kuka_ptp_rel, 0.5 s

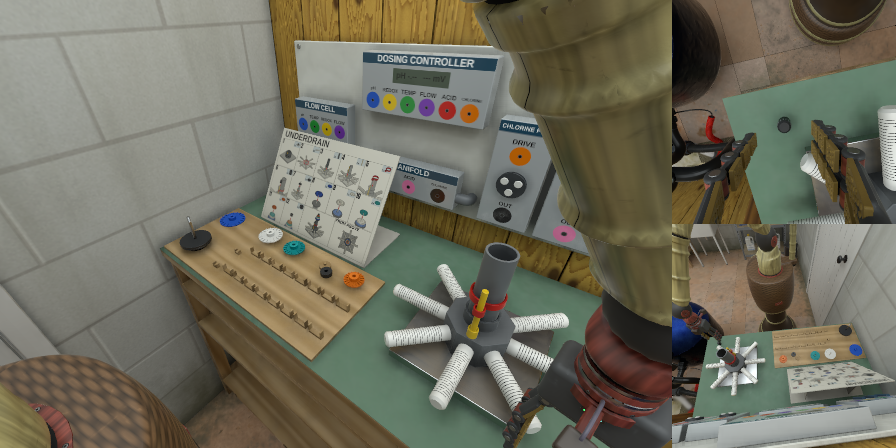R joints 55 26 39 78 0 36 -33, 375 -500 94, 0 -1 -100, 38 92 -1, 68. Torso joints 289. Base. Camera 113 -348 571, 73 39 -56, 45 -89 -3

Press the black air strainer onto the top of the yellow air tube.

PTP_REL {A1 -0.11, A2 2.99, A3 0.75, A4 -1.51, A5 -0.01, A6 -2.26, A7 0.12}
GRIP(33.8)
